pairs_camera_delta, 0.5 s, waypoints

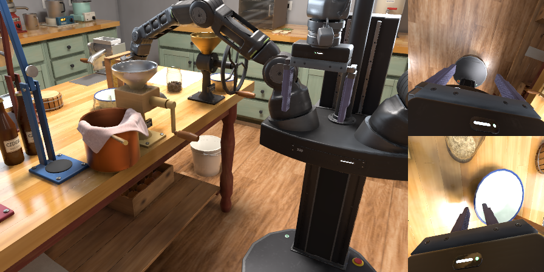R -316 -182 1460, -29 80 52, -89 -42 16, 36. L 239 -57 742, 0 89 45, -86 -22 45, 110. Camera 1427, 0 -89 -45

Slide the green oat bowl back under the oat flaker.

R: position x=-6 y=+17 z=+10 rotation rx=+0.1 ry=-0.1 rz=+0.2 | L: position x=+0 y=+0 z=+0
